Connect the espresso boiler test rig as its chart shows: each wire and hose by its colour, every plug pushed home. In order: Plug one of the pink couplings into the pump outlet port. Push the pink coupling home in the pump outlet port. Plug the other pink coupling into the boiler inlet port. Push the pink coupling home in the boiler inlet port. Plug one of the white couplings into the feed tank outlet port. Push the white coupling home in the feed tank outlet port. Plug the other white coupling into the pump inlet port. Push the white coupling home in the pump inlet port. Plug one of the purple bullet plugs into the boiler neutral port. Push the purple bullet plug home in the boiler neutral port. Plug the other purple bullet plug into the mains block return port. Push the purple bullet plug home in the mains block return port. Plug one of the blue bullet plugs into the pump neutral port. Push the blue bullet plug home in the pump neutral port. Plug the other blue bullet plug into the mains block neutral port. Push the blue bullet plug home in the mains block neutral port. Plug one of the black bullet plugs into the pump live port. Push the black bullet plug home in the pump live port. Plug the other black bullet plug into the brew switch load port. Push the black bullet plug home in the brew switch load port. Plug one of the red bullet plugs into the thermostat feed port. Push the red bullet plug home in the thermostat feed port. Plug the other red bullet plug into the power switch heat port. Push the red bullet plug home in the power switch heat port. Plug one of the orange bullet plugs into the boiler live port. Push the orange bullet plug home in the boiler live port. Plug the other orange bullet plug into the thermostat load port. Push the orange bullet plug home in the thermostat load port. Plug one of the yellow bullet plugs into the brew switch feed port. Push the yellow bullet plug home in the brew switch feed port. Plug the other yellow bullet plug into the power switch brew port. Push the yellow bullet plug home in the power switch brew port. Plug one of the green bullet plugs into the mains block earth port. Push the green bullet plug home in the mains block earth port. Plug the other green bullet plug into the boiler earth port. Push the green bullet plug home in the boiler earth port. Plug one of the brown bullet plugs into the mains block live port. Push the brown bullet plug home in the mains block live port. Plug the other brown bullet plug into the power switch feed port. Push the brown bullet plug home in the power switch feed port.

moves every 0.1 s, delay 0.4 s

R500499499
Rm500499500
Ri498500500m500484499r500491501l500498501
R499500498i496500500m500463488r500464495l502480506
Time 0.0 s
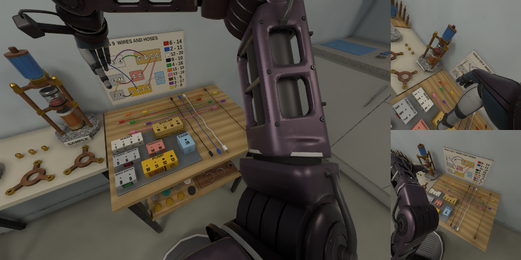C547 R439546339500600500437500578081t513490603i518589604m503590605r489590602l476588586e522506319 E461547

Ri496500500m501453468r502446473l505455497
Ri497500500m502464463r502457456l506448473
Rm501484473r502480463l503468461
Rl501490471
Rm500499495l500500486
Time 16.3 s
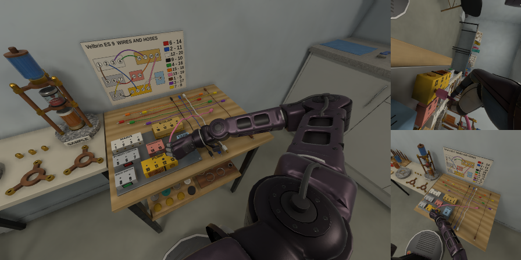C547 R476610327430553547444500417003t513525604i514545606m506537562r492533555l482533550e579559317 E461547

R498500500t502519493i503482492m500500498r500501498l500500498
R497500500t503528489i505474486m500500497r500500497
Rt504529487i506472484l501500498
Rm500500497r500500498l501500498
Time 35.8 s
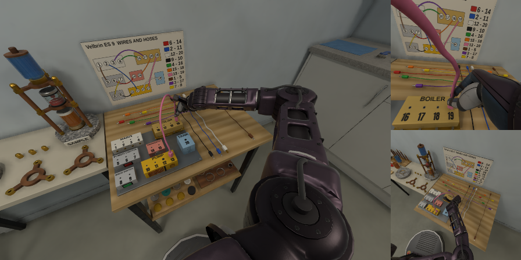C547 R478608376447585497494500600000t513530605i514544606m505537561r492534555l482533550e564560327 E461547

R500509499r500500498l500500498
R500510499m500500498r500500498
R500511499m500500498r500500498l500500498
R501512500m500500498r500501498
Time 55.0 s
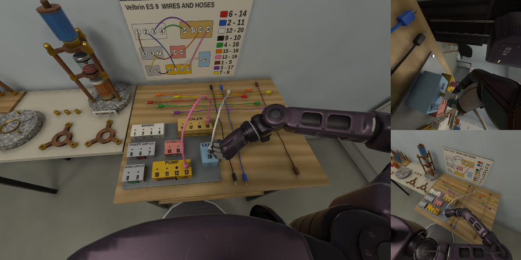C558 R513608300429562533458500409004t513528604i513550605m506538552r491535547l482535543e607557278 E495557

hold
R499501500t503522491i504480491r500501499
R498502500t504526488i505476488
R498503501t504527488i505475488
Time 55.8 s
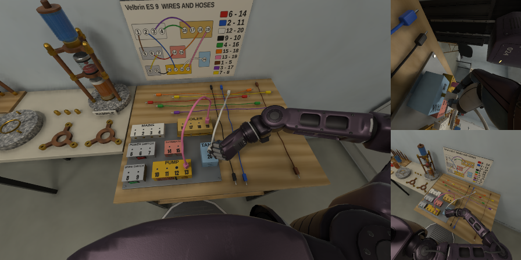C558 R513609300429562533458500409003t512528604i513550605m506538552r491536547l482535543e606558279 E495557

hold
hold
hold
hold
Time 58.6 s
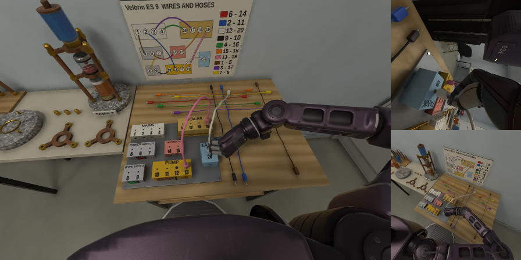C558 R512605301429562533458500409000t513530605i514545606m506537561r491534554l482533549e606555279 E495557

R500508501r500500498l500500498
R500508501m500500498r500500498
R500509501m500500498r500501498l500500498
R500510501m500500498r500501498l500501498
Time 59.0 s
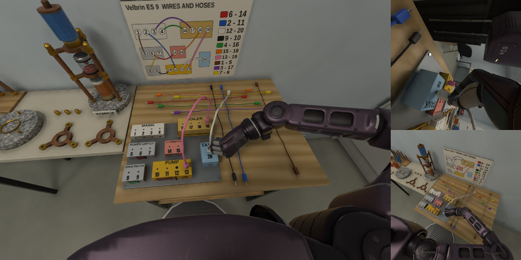C558 R513606301429562533458500409000t513531606i514545606m506537557r491534551l483534546e607556279 E495557

R500511501m500501498
R500512502r500501498
Rl500501500
Rr500501499
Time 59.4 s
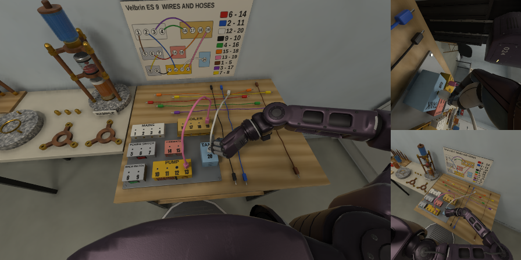C558 R513607301428561534458500409000t513531606i514545606m506537554r492534549l482533544e607556279 E495557

hold
hold
R498505501t504530486
R497503501t502521491i504481491m500499502r500500501l500500501
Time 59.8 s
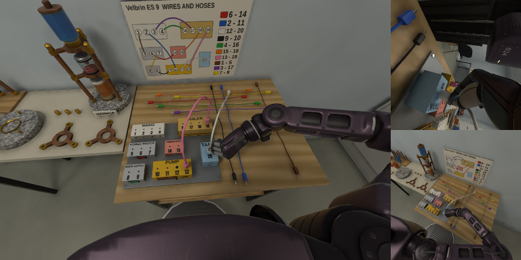C558 R513608301428561533458500409000t513531606i514545606m506538553r492535547l482535543e607557279 E495557

R497503501t501504497i501498498m500500505r500499503l500499503
R497502501t500494499i499509499m500498507r500498507l500499504
Rt500492499i499510499m499499507r500499504l501498506
R498500500t502491500i499510499
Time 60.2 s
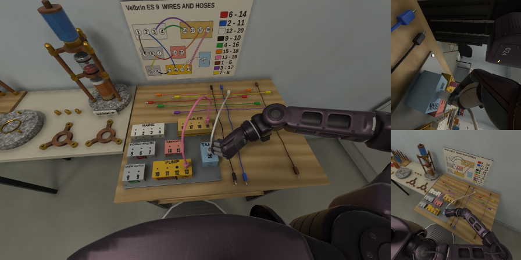C558 R513608301428561534458500409000t513531606i514545606m506538553r492536547l482535543e607557279 E495557

R499497500t501496500i500505500m500500502r500500502
R500495499t500499500i500501500m500500501r500499502
R504492497i500499501r500499502
R509489495t500495500i500504500r500500502
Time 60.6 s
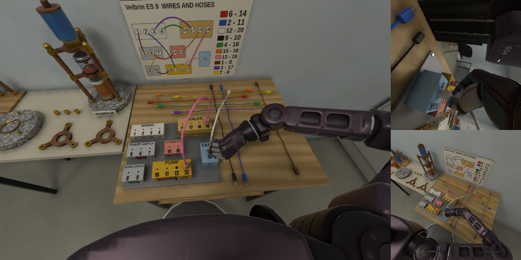C558 R512608301429562533458500409007t512526604i513553605m505536561r492534553l482533548e606557279 E495557

R513486493498500496500i500504500
R514484492496500491500
R511482493494500487500
R508480496492500484500
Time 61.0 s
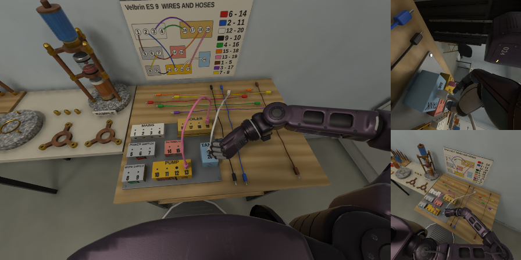C558 R513606300429562533458500409011t513523604i513556605m505536562r492533555l482533550e607556278 E495557

R505479497492500483500
R504478498492500482500
R502478498492500483500e491481516
R502477499492500483500e488478518
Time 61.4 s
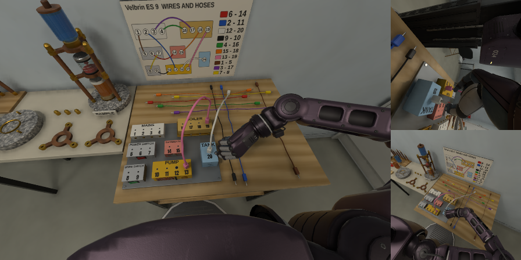C558 R518601298435570531458500409017t513518604i513560605m505536562r492534556l482533550e609553274 E495557

R501477499492500483500
R501479501492501484500
R502486509494508490500
R503494518497515496500
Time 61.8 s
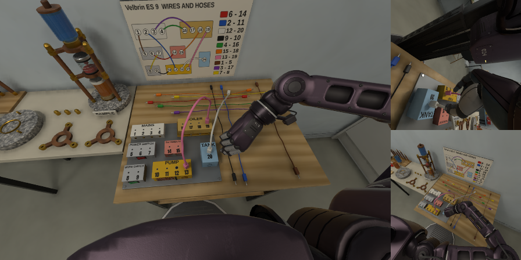C558 R521592296455587521458500409017t513518604i513560605m505536562r492534556l482533550e607547279 E495557

R504499524500520500500
R504500526501521501500
R504500528502521501500
R505500529502521501500
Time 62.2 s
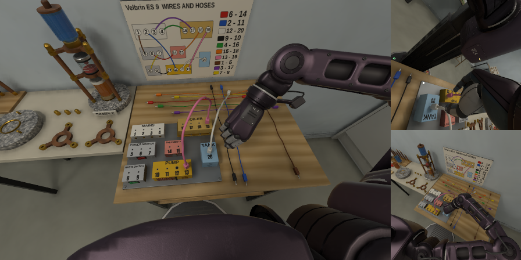C558 R523585298472595515452500412017t513518604i513560605m505536562r492534556l482533550e602540285 E495557

R505500529502521501500e504499493
R505500530502521502500e503498494
R505500531502521502500
R505501532503521501500
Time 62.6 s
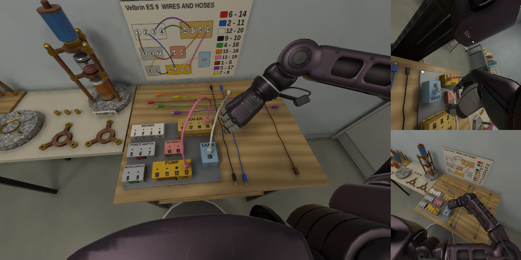C558 R525585309477594523430500428017t513518604i513560605m505536562r492534556l482533550e604541282 E495557

R506503534504521501500
R505505534504521501500
R506509535504521501500
R505513536505520501500
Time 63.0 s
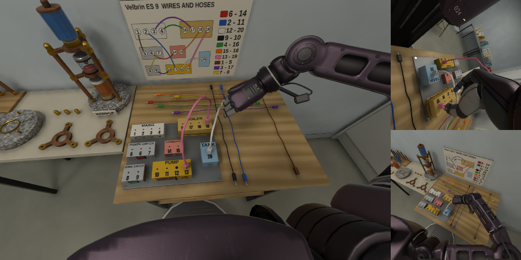C558 R527585321482593531413500451017t513518604i513560605m505536562r492534556l482533550e605540280 E495557

R505521534507520501500e497500505
R505527533508520501500
R505529534508519500500
R506529538509518499500
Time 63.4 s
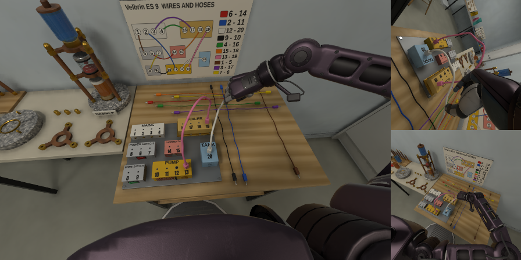C558 R530587335491592539403500477018t513518604i513560605m505536562r492534556l482533550e604541281 E495557

R507528543510518499500
R507527545512516499500
R507525546513514498500
R507525547513512497500
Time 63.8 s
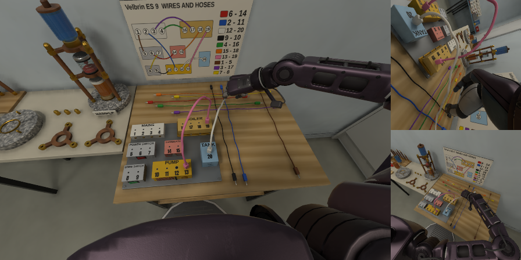C558 R533597349501588548400500502018t513518604i513560605m505536562r492534556l482533550e602541284 E495557

R507523545513510496500
R507522541512507496500
R506520534511505496500
R505519528510503497500
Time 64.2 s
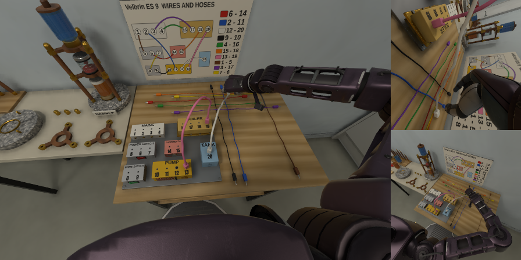C558 R536607367514580559403500523018t513518604i513560605m505536562r492534556l482533550e597546292 E495557

R503517519508502498500
R502516511
R500510504
R499504501501500499500
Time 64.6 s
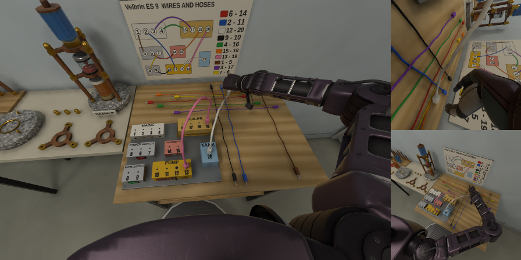C558 R540615382523570568405500532018t513518604i513560605m505536562r492534556l482533550e591557298 E495557

R499500499
R499500499
hold
R500503499500499500500t500504500i500498500r500500499
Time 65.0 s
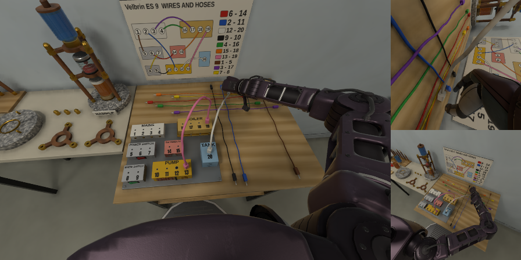C558 R541621387524566571406500533018t513518604i513560605m505536562r492534556l482533550e588564299 E495557

R499509497500497500500t500509499i500493499m500500498r500500498l500500499
R499513497500497500500t500500501i499500500m500501500r499500500l500500501
R499513497t500497500m500500501r500500501l500500501
R499510499500499500500i500504501r500500501
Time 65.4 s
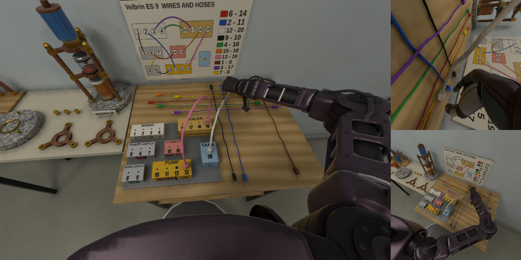C558 R541621387525566571406500533017t513518604i513560605m505536562r492534556l482533550e588565299 E495557

Rt500498500
R499501499l500500499
hold
hold
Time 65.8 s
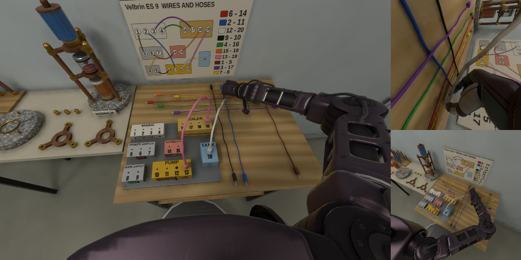C558 R541626386523566572405500530015t513520604i512559605m505536562r492534556l482533551e587567299 E495557

Rt500505500i500494500
hold
Rt500505500i500494500
Rt500504500i500493500
Rt500504500i500494500
Rt500504500i501493500
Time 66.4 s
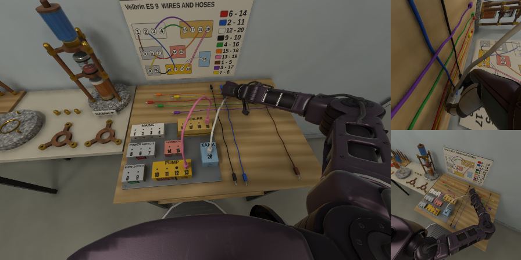C558 R540626386522566572404500529016t513520605i513559606m505536563r492534556l482533550e587568299 E495557

Rt500501499i501496499
Rt500507498i501491497m500500499r500500499
Rt501515495i502485494m500500497r500500497l501500498
Rt502520493i503483492
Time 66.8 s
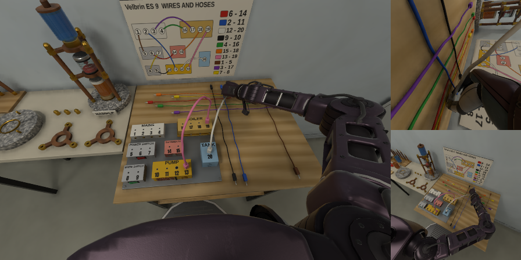C558 R540626386522566572404500530007t513525605i513552606m505536563r492534556l482533550e587568299 E495557

Rm500500497
Ri503483493m500500497r500500498l501500498
Rr500500498
Rm500500497r500500498l500500498
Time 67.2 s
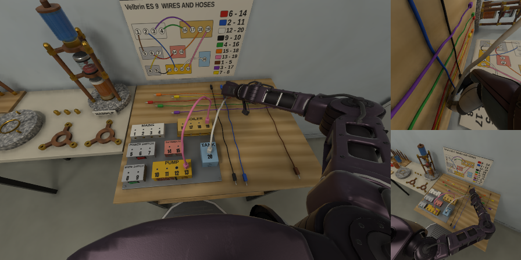C558 R540626386522566572404500530004t512525604i513548606m505536562r492534555l482533549e587568299 E495557

hold
Ri503482492m500500497r500500498l500500498
R499494499
R500486497
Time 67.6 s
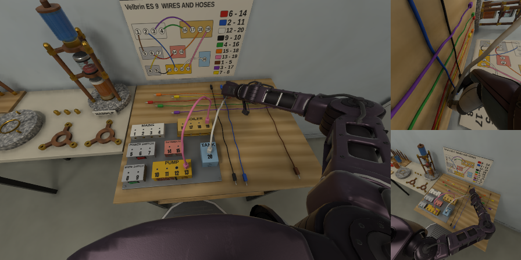C558 R540626386522566572404500530003t512527604i514549606m505536558r492534552l483533547e587568299 E495557

R500475493499499500500t503518494m500501498r500501498l500501499
R500466486497497501500
R500458480493495502500
R501453473491494502500
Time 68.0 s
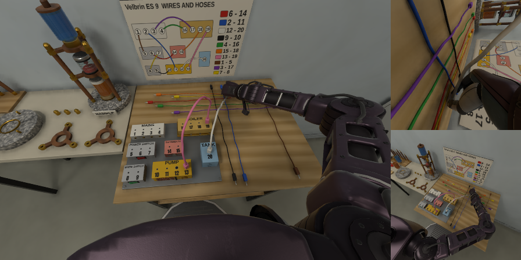C558 R540626386522566572404500530003t512527604i515549606m505537555r492533550l482533545e587567299 E495557

R502455473491494502500
R501466477492495502500t504518494r499501499l500501499e495436493
R502473484494497501500e492451495
R501476487495498501500e503477490
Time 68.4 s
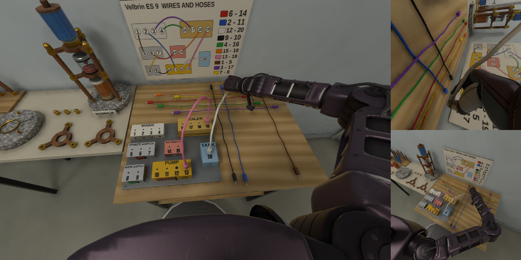C558 R540615381519569570403500526004t512527604i516548606m505537553r492534548l482534544e591556298 E495557

R500476485495497501500e515501485
R500469479493495501500e524512478
R501459471491494501500e526514474
R502450465489493501500t504518493r500501500e523510474
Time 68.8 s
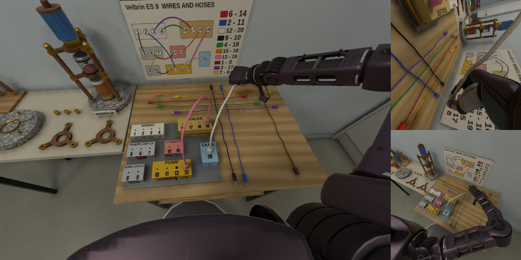C558 R541601373513576564402500520004t513527604i516548606m505537553r491535547l482535543e591533295 E495557

R503449462489493501500e518501475
R502453460489493501500
R502457457488493501500
R502462453488493500500
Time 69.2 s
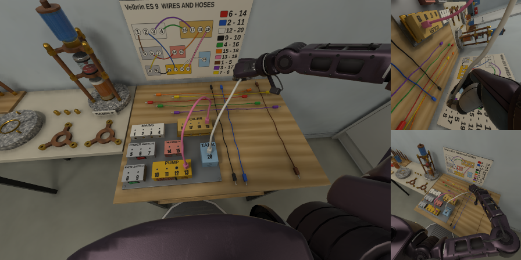C558 R542590366508581558401500514004t513527604i516548606m505537553r491535547l482535543e598534287 E495557

R503468450488493500500
R503476446488493500500
R503483443488493500500
R502490441488493499500e511507476
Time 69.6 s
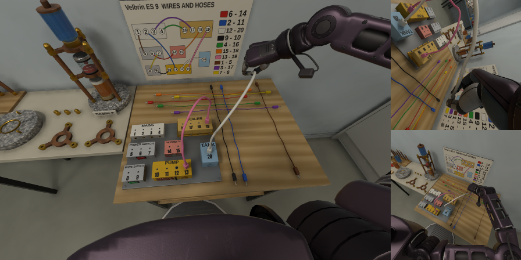C558 R543574352503588548400500506004t515527604i515549606m505537553r491536547l482535543e604533278 E495557

R499495441488493499500
R492499441488493498500
R485500443488493498500
R476500446488493498500
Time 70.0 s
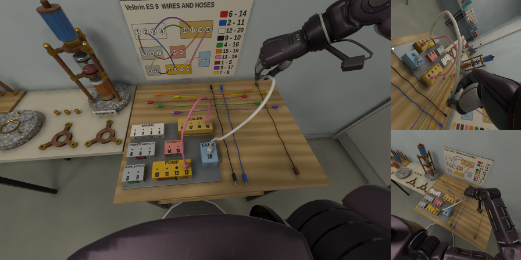C558 R544562330498594533400500495004t515527604i515549606m505537553r491536547l482535543e609535270 E495557

R468500450488494498500
R460500456488494497500e490477515
R454500461488493497500e483467523
R449500465488493497500e475461531
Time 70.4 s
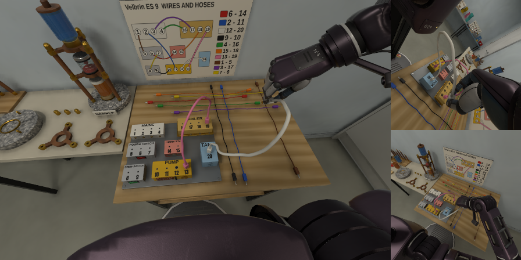C558 R543561310497598521401500486004t515527604i515549606m505537553r491536547l482535543e612537263 E495557

R447501468488493498500e467460536
R444501472488494498500e457459541
R442501476488494497500e448460543
R440501484489494497500e439474550
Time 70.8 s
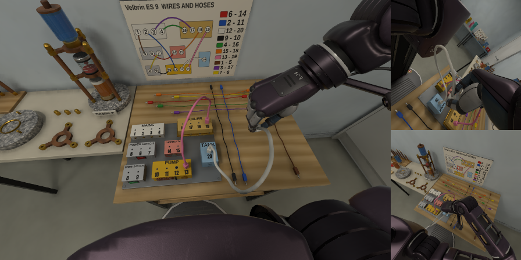C558 R529561289500600504403501476004t515527604i515549606m505537553r491536547l482535543e608530268 E495557

R439501493489494497500e435492554
R443504508489493497500e437511555
R451509522489493496500e444526550
R467524527490494496500
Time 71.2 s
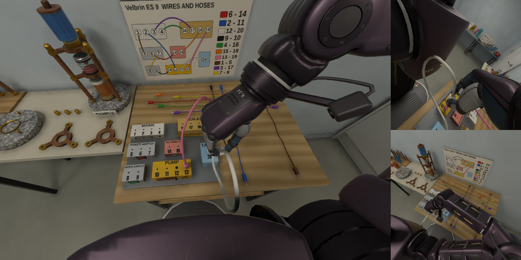C558 R511561278504600491405501468004t515527604i515549606m505537553r491536547l482535543e593514283 E495557

R481542523490494496500
R492555517491494496500e479542524
R496560513491494495500e480542520
R497556509492494495500e480540516
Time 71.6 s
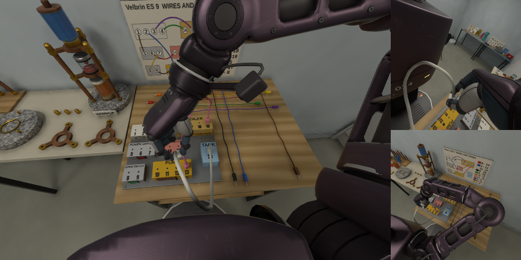C558 R489562278512596477409501457004t515527604i515549606m505537553r491536547l482535543e569515302 E495557

R497551507493494495500e481538513
R497544506494495496500e484532509
R497538505495496497500e486526506
R498529502497497498500
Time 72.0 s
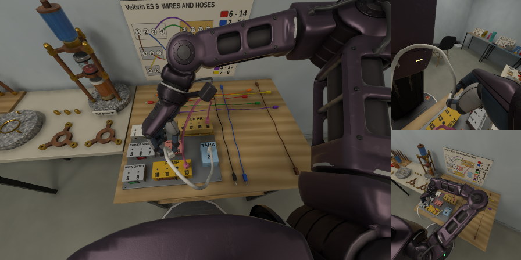C558 R484580285520592465413500450004t515527604i515549606m505537553r491536547l482535543e559530313 E495557

R498523501t503518494
R499514500
R499507499
hold
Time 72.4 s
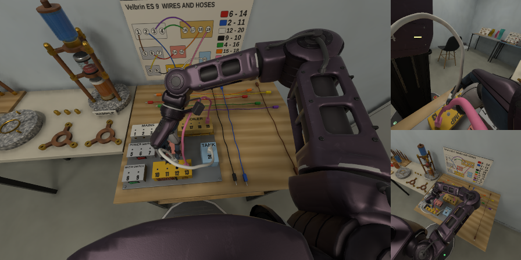C558 R484596287527587459417500444004t515527604i515549606m505537553r491536547l482535543e553543316 E495557

hold
hold
hold
hold
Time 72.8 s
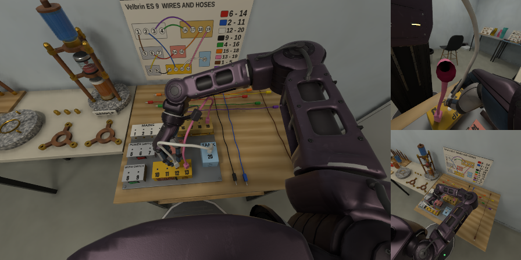C558 R483604288529586458418500443004t515527604i515549606m505537553r491536547l482535543e551548317 E495557

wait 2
R498503499505500504500
R498506499510500507500
R498506499510500507500
hold
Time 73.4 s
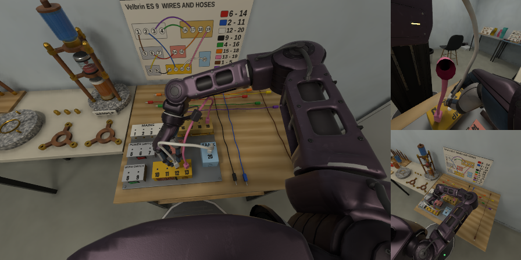C558 R483605288529586458418500443004t515527604i515549606m505537553r491536547l482535543e551548317 E495557

hold
hold
R499499499
hold
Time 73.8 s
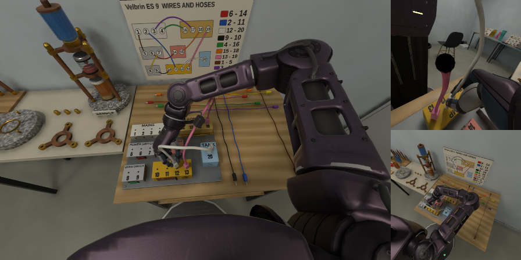C558 R483607288523592467418500443004t515527604i515549606m505537553r491536547l482535543e553547317 E495557

R500501499
R500503499
R499505499
R499504499
R499504499
R499503499
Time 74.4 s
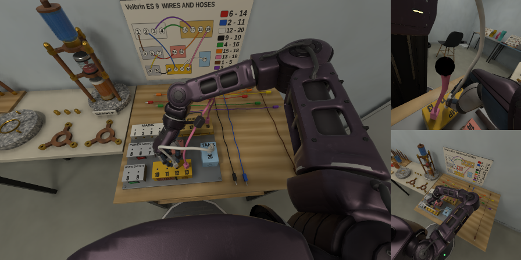C558 R483606288523592467418500443004t515527604i515549606m505537553r491536547l482535543e553547317 E495557

R499504499
R499503499
R500503499
hold
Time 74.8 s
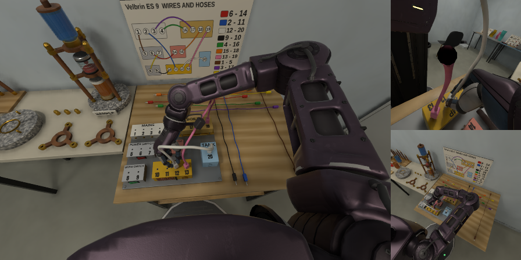C558 R483608288523592467418500443004t515527604i515549606m505537553r491536547l482535543e553548317 E495557

hold
hold
Rt502524490i502476488
R500503499t502526489i503475487
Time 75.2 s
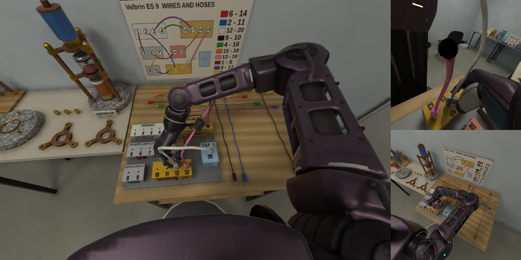C558 R483609288523592467418500443004t516527604i515549606m505537553r491536547l482535543e553548317 E495557

R501504499
R502505499
R502506499
R502506500
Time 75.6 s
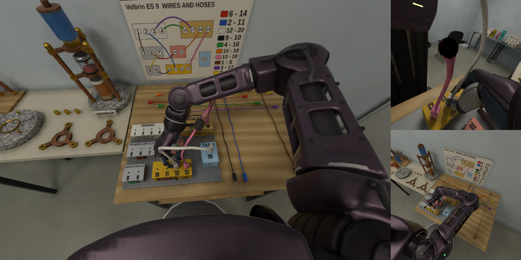C558 R483609288523592467418500443004t516527604i515549606m505537553r491536547l482535543e553548317 E495557

R501505500
hold
hold
hold
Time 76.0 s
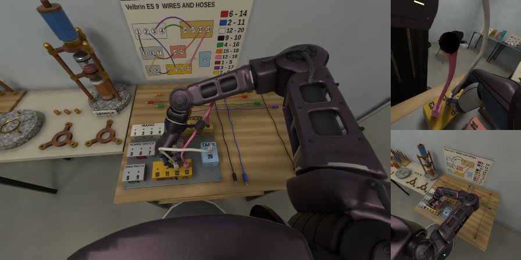C558 R483610288523592467418500443003t517527604i513549605m505537553r491536547l482535543e553549317 E495557

Rt500525489
Rt500515495i503485494
R500502499t500501500i500498500
R500501499t500498500i499502500
Rt500496500i499503500
R499499498t500496499i500504499
